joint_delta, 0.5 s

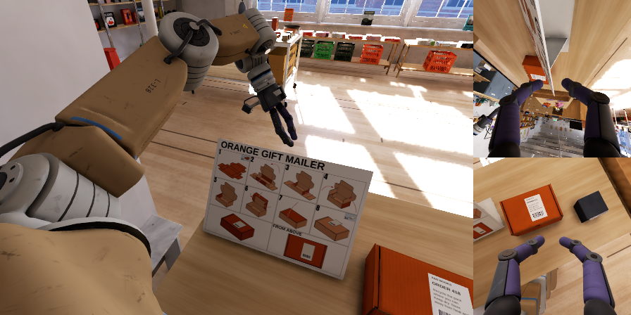R joints 132 18 -107 128 -73 1 -71, 398 -152 316, 50 0 -87, 0 -100 0, 24, tips 0 -21 147, 0 20 147. L joints 113 35 -135 39 -65 71 -46, 515 372 304, 13 -59 -79, 88 43 -18, 30, tips 0 24 146, 0 -23 146. Torso joints 592. Base. Head 50 37. Camera 73 68 635, 51 61 -61, 77 -64 0

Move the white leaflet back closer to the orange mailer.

R500500500500500500500499i500500500 L505488475489513520511501t500501500i500500500 B500500500 E499500
